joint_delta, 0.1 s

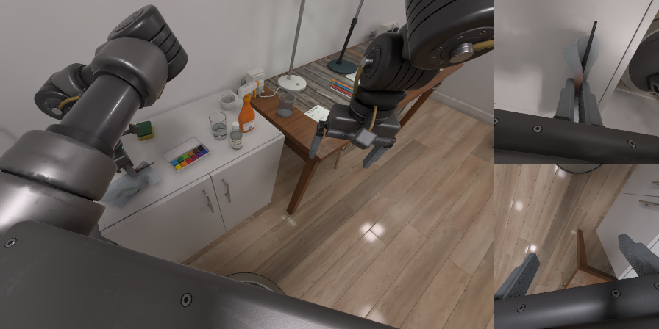R joints 130 17 -115 118 -61 29 -170, 441 -121 287, 0 0 -100, 0 100 0, 110. L joints 101 -1 110 119 67 0 -61, 381 485 100, 0 0 -100, -58 -81 0, 7. Torso joints 710. Base. Camera 123 19 618, 59 15 -79, 24 -97 0

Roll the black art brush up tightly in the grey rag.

R500500500500500501500500 L465526520430491483541498 B500500500
